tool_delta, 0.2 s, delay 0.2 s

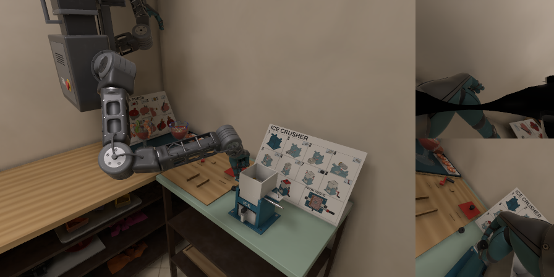R 125 533 817, 11 99 -5, 46 -1 89, 10, tips 13 29 125, 18 65 125, 7 44 70, -10 41 62. L -339 7 1668, 0 100 0, -77 0 -63, 96, tips 15 12 123, 21 -106 124, 4 -106 125, -13 -107 122. Base. Camera 1551, 0 42 91, 100 0 0

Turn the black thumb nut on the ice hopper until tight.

R500500500500500500507t504495499i497505499m500500500r500500500 L500500500 B500500500
